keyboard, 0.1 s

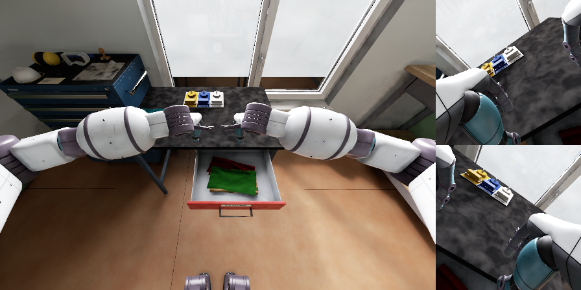R 98 521 459, 1 100 4, 0 -4 100, 40, tips 21 28 153, 30 88 154, 6 88 154. L -98 520 463, 0 100 7, -1 7 -100, 45, tips 21 -25 153, 30 -89 155, 6 -91 154. Base. Head 0 52. Camera 1418, 0 79 62, 100 0 0

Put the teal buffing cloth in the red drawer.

R> a16 r2 w11 L> a16 r2 w10 k1 x1 thumb 0 3 0 middle 0 -4 0
